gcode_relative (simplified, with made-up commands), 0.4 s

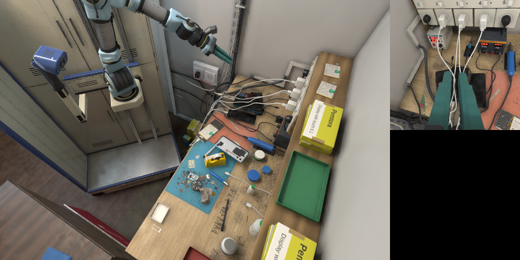R 689 -283 344, 74 -32 -59, -53 -82 -23, 10. Camera 317 -1052 970, 14 56 -82, 96 -28 -3

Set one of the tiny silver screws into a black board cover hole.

G91 G1 X-5.9 Y-22.5 Z-8.1 A0.9 B-1.0 C1.0 S9.9
